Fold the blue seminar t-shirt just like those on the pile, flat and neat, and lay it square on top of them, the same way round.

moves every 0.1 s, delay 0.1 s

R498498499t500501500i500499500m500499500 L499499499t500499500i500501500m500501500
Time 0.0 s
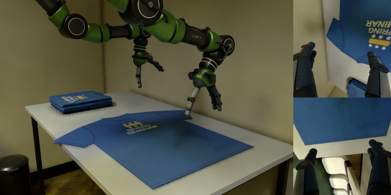C514 R546566478500600500584500555126t500425646i512574647m488574647e490480446 L501554589540588526427548452126t500575645i512426647m488426647e419492535

R498497502501504499500t500509500i500491500m500491500 L498499498498496499500t500491500i500509500m500509500
R500496508503509497500t500512500i500488500m500488500 L497498496495490498500t500488500i500512500m500512500
R501494512504514495500t500511499i500489499m500489499 L496497495492485498500t500489500i500511500m500511500
R501492514505517494500t500510499i500490499m500490499 L496497494491483498500t500489500i500511500m500511500
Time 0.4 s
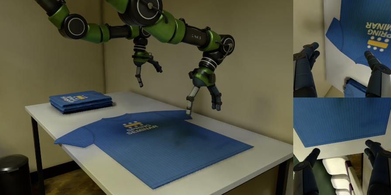C514 R546565480502600502587497549111t500435646i512563647m488563647e490480446 L500554588539588526431547445112t500565646i512436647m488436647e418492535

R500491514505517495500t500511500i500489500m500489500 L496497495490482498500t500489500i500511500m500511500
R500491514505517496500t500512500i500488500m500488500 L497497495490482497500t500489500i500511500m500511500
R501491514505517496500t500512500i500488500m500488500 L497496496491482497500t500489500i500511500m500511500
R501491514505518497500t500512500i500488500m500488500 L498496497491482498500t500489500i500511500m500511500
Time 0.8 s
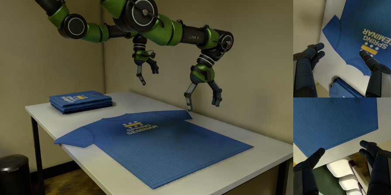C514 R548563486509599506595490530084t500449645i512550647m488550647e487485444 L499553587536590524447541426086t500552646i512449647m488449647e418492536

R500491513504518498500t500512500i500488500m500488500 L498496497491482498500t500489500i500511500m500511500
R499491512504518499500t500512500i500488500m500488500 L499495498491482498500t500489500i500511500m500511500
R499492511503518500500t500508499i500494499m500494499 L499495498492482498500t500499500i500501500m500501500
R499492511503518501500t500503500i500497500m500497500 L499495499492482498500t500491498i500507499m500507499
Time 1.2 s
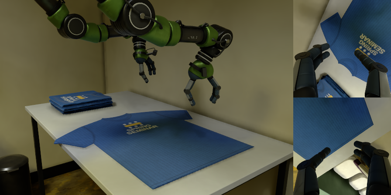C514 R548560491513599508599486507055t500463645i512536647m488536647e485487443 L499552586533592521466533412060t500539646i512462647m488462647e417492538

R499492510503518502500t500507499i500494500m500494500 L500495500492481498500t500495500i500504500m500504500
R500491510503518502500t500515497i500488498m500488498 L500495501492481499500t500491499i500507499m500507499
R501491510503519501500t500504500i500497500m500497500 L500494501492481499500t500482495i500515497m500515497
R501492510503519501500t500495502i500503501m500503501 L500494502492482499500t500501500i500501500m500501500
